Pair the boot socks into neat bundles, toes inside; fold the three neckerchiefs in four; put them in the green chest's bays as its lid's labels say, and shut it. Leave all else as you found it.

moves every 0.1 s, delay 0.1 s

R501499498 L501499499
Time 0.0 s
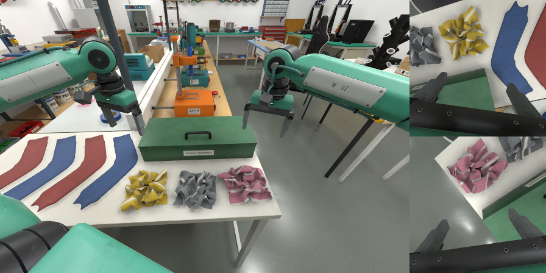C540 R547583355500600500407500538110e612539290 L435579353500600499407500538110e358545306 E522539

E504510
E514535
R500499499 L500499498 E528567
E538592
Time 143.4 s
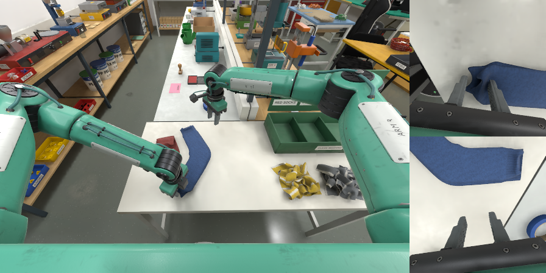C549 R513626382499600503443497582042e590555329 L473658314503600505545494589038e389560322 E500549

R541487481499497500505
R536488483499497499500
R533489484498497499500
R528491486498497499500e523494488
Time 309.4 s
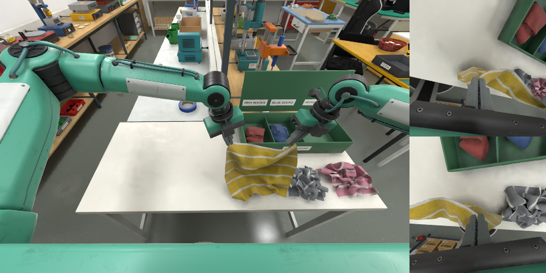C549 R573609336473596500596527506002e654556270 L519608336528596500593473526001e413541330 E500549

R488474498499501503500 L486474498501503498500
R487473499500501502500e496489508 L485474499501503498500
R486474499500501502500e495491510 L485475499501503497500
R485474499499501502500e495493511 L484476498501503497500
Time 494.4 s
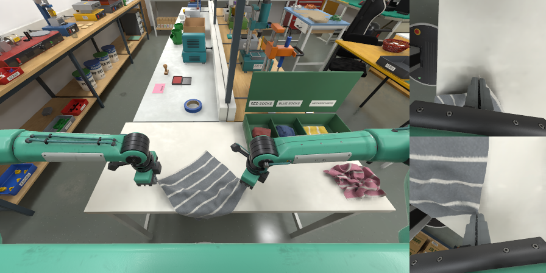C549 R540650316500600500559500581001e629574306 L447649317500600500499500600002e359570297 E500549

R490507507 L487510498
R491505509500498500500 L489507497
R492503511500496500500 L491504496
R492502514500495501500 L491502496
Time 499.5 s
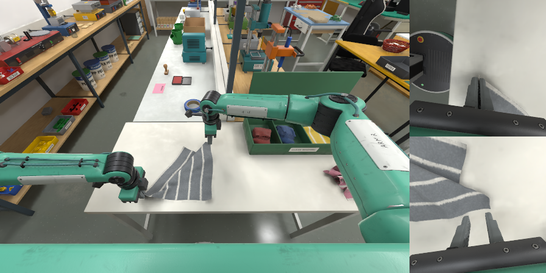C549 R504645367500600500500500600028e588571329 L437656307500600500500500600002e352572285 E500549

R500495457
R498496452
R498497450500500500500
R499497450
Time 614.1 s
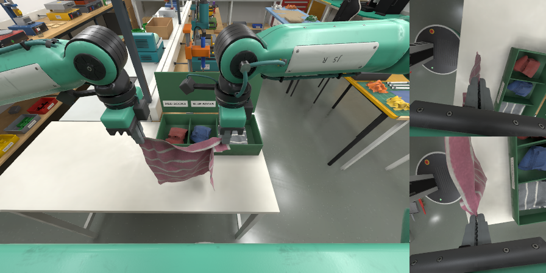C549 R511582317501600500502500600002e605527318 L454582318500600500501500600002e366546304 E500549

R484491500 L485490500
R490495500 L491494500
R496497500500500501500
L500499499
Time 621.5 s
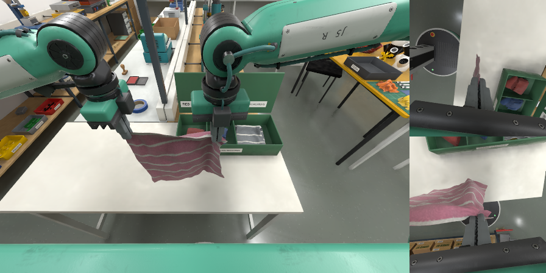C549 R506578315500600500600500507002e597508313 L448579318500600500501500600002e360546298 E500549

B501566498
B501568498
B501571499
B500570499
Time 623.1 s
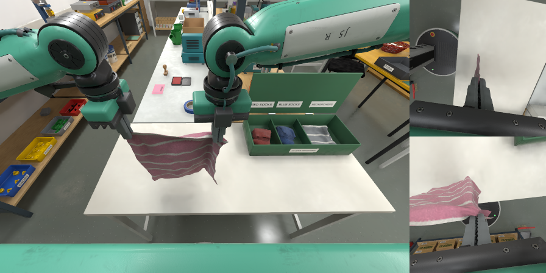C549 R507578315500600500600500507002e599509313 L449579318500600500501500600002e362546299 E500549

hold
hold
R498499499
hold
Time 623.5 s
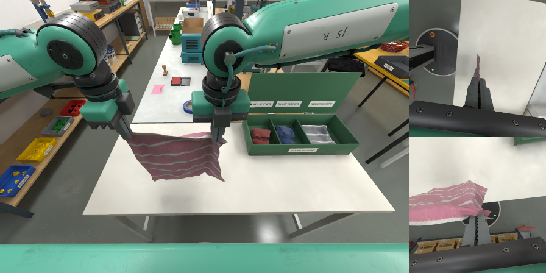C549 R506578315500600500600500507002e598509313 L448579318500600500501500600002e361546298 E500549

hold
hold
hold
hold
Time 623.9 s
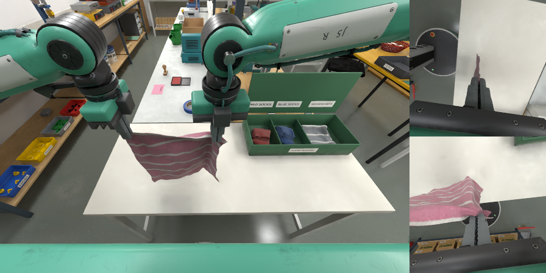C549 R506578315500600500600500507002e598509313 L448579318500600500501500600002e360546298 E500549

hold
hold
hold
hold
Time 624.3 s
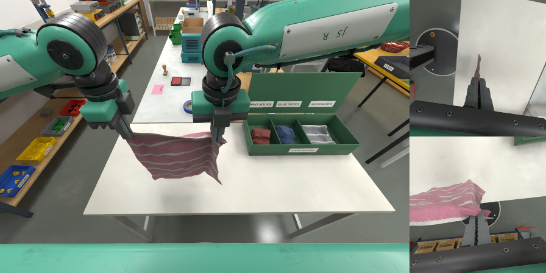C549 R506578315500600500600500507002e598509313 L448579318500600500501500600002e361546298 E500549

hold
hold
hold
hold
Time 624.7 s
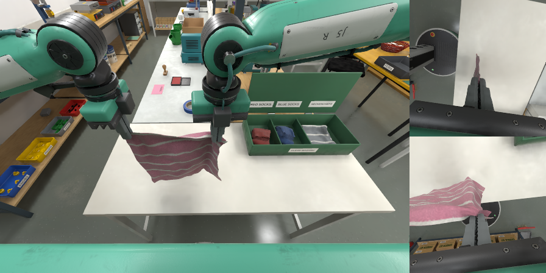C549 R506578315500600500600500507002e598509313 L448579318500600500501500600002e361546298 E500549

hold
hold
hold
hold
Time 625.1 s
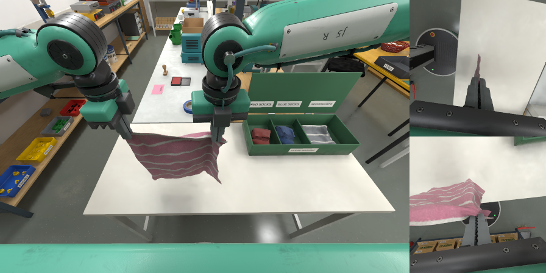C549 R506578315500600500600500507002e598509313 L448579318500600500501500600002e361546298 E500549

hold
hold
hold
hold
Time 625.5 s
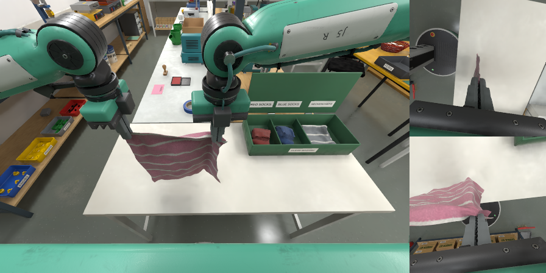C549 R506578315500600500600500507002e598509313 L448579318500600500501500600002e361546298 E500549

hold
hold
hold
hold
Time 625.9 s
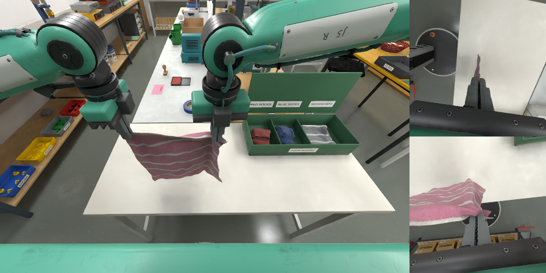C549 R506578315500600500600500507002e598509313 L448579318500600500501500600002e361546298 E500549

hold
hold
hold
hold
R500501499493500500500 L499502499
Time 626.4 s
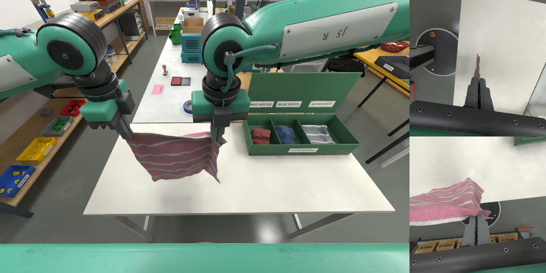C549 R506578315500600500600500507002e598509313 L448579318500600500501500600002e361546298 E500549

R499503499487501500500 L498505499
R497507501484501500500 L496509500500499500500
R496509504484501499500 L495512501
R496511506483501499500 L494515501
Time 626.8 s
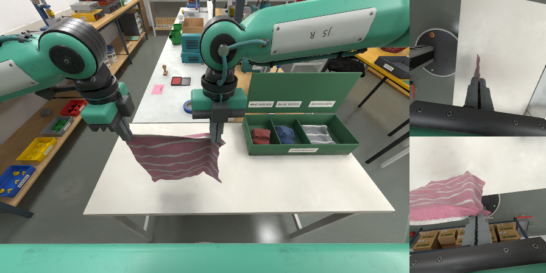C549 R505581315500598481600501506002e596516318 L447582318500600500500500600002e359548297 E500549

R496511507484501500500 L494516500
R497511508484501500500 L495515500500499500500
R499510510485501500500 L497514501
R500510513490501500500 L499512505
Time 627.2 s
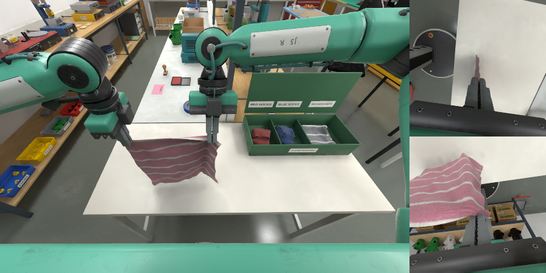C549 R503585318500592460600502505002e594524322 L444589319500600500500500600002e357551294 E500549

R501510516496500500500 L501510510
R501509518498500500500 L501509516
R501509521498500500500 L501508520
R501509524498500500500 L501508525
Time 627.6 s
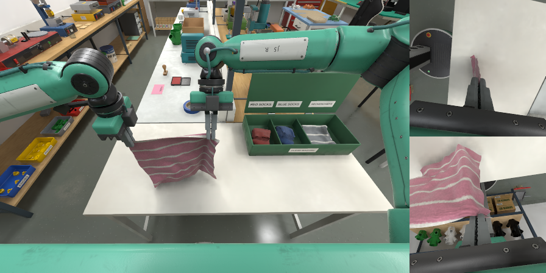C549 R503590326500587451600502504002e591531325 L444594324500600500499500600002e357554295 E500549

R501510524498500500500 L501508528
R500510524498500500500 L501509528e508501509
R501511524e489509505 L501510526e507502510
R501511523501500500500e488506505 L502510524
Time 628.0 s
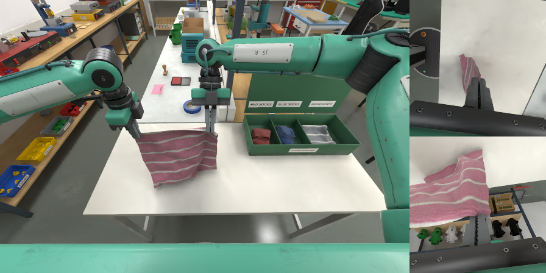C549 R503594338500585447600502504002e586536328 L444598337500600500499500600002e360556299 E500549

R501511523503500500500 L502511523
R501514523504500500500 L501513523
R500514524504500500500 L501513525
R500514524504500500500 L501513524
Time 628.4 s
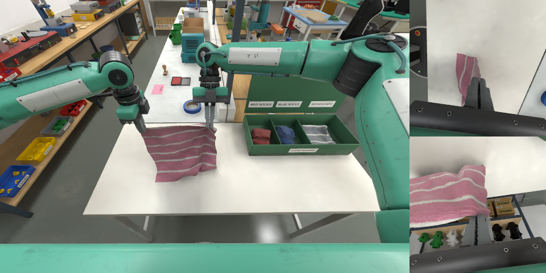C549 R503600347500587450600502504002e583538329 L444604346500600500499500600002e363558302 E500549

R501515524504501500500 L501514524
R501515522504501500500 L501514523
R501514521504500500500 L501514522
R501515521504500500500 L501515521
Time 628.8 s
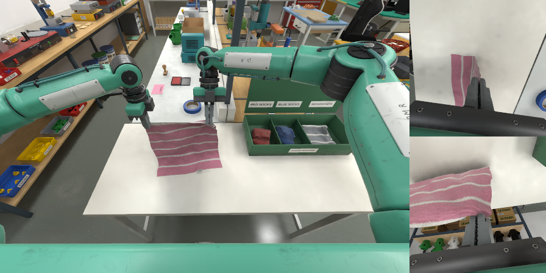C549 R503607358500589454600501503002e579542331 L444611357500600500499500600002e367562305 E500549

R501517522505500500500 L501516521
R500518522506500501500 L501517523e513505511
R500518522506500501500 L501518523
R501519522506500500500 L501518523
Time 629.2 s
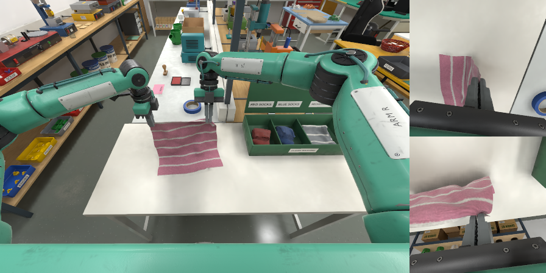C549 R502615369500592461600502504002e573547332 L443619368500600500499500600002e372565310 E500549

R501519521505500500500 L501518521
R501517518505500500500 L501516519
R501514515506500500500 L501513515
R501509511506500500500 L501509510
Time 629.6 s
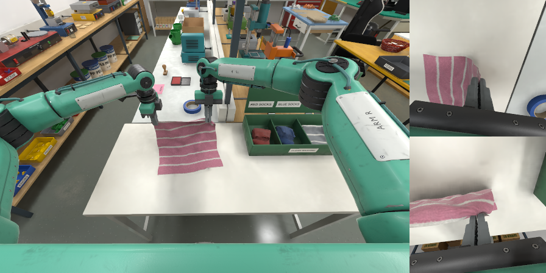C549 R502623377500594467600501504002e570551333 L443627376500600500499500600002e376568312 E500549

R501505507505500500500 L502505506
R501502502504500500500
L501500500
hold
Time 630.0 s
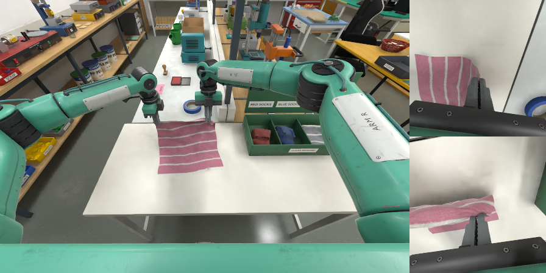C549 R502626381500597474600501504002e569551333 L444630380500600500499500600002e378569314 E500549

hold
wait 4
R501499499
R500501502501498500500 L501501499500498500500
R500504505503497500500 L501503500500495499500
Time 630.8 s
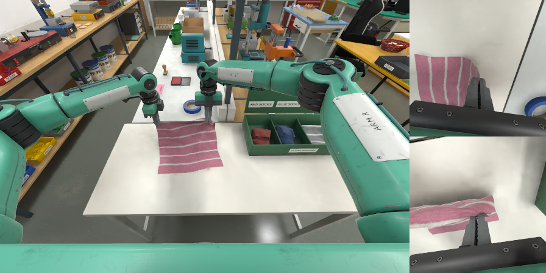C549 R503626381500597474600501504002e570551333 L444630380500600500499500600002e378569314 E500549

R500507508504496500500 L500506501500494499500
R500508509504496501500 L500508502500495500500
R500507509504496501500 L500507501500495500500
R501504506504496500500 L501504500500495500500
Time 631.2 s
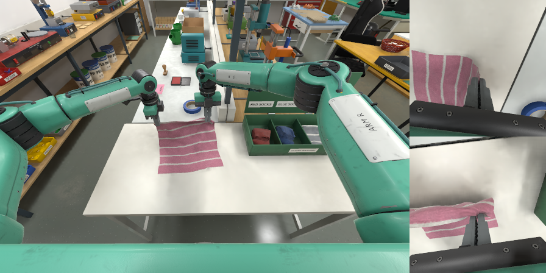C549 R502629385501598480599501510002e567553333 L443633381500600500491500600002e379571314 E500549

R502500498504498500500 L501499495502496500500
R503496490505499501500 L502495488503498501500
R504494482505500501500 L503492480503500501500e491495494
R504494477505500501500e517487497 L504492476503500501500e489494492
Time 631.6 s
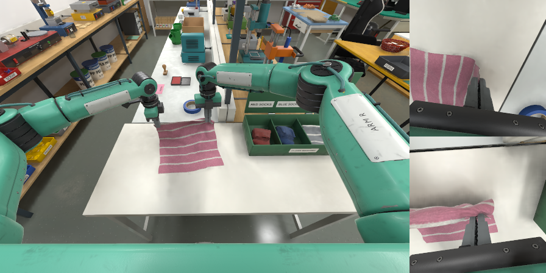C549 R503629384501599486599501513002e573550332 L444633378500600503487497599002e376571312 E500549

R504497476505500501500 L504496475505500500500
R504501476506500501500 L504501474506500500500
R504504475507500501500 L504504474506500501500
R504505474507500501500 L504506474507500501500
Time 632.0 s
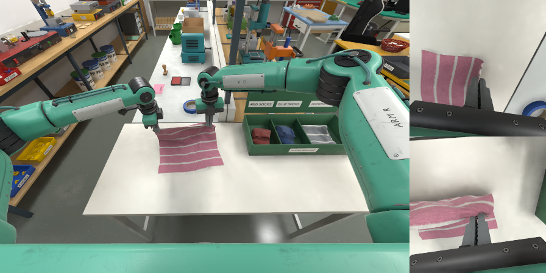C549 R504629375500600493599501513002e579545331 L445632369499600509487491599002e371570308 E500549

R504508475505500501500 L504508476507500501500
R504512477504500501500 L504512478507500501500
R504517479505500500500 L503516480507500501500
R503520480505500500500 L503519481507500501500
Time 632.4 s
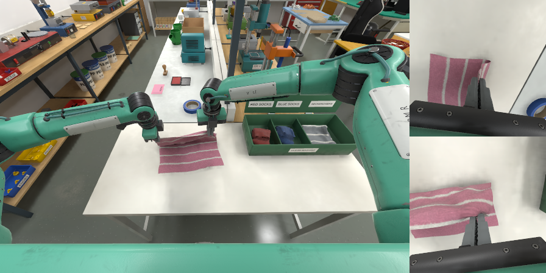C549 R505632365499600502599501514002e586543330 L446636359498598520487480597002e366572304 E500549

R503519481504500501500 L503519482506500501500
R503518482504500501500 L503517483506500501500
R503518482504500501500 L503516484507500501500
R503516483503500500500e499504501 L502515485506500501500e498507496
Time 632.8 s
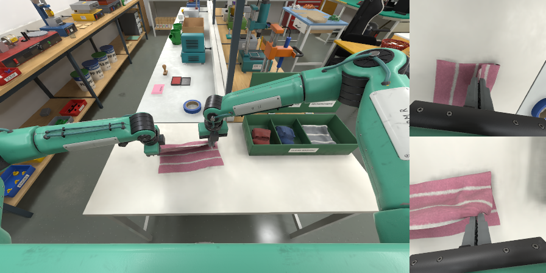C549 R506642356498599510599500514002e588546329 L447645351496595530488469594002e364578300 E500549

R503514484503500500500e498503501 L502513486505500500500
R502513485503500500500 L502512487505500500500
R502513486503500501500 L502511487506500501500
R503511487503500501500 L502509488506500501500
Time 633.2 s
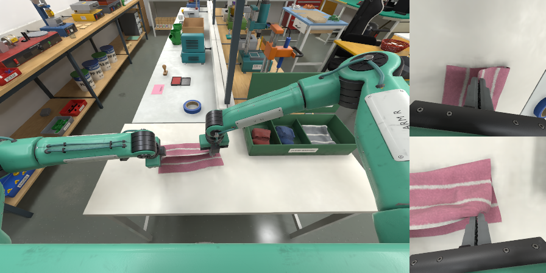C549 R507648350498599514599500514002e588547330 L448651346496593537488463592002e363581298 E500549

R503510487 L503508489504500501500
R502510487 L502507490503499500500
R502510488 L502507490503500500500
R502509489 L502507490
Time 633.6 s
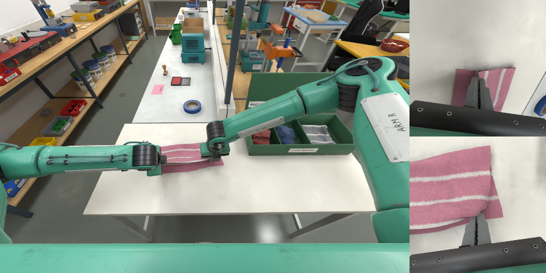C549 R508654345497599517599501514002e588550330 L449655341495590544488456589002e363585296 E500549

R502507491 L501505492502500501500
R502505494 L501502495503499501500
R501502496
hold
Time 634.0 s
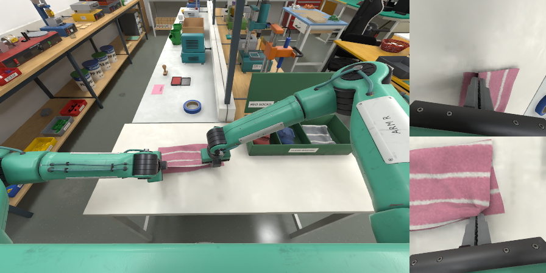C549 R508657342497599517599501514002e588552330 L449657338494588547488453587002e364587296 E500549

hold
hold
R501497500502505500500
R501496500504510499500e495499501
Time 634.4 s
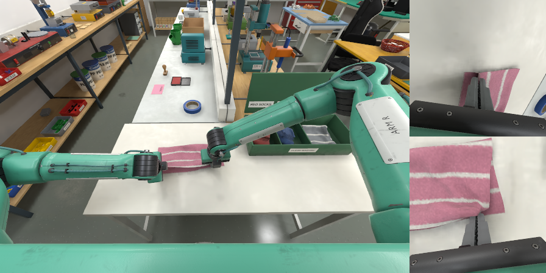C549 R508657342498598518599500511002e588552330 L449657338494588547488453587002e364587296 E500549

R500494500505512499500e492497502 Le500499501
R499493500505512499500e494498502 L500499499
R499491500505512500500e493496502
R500492498505512500500e495499501
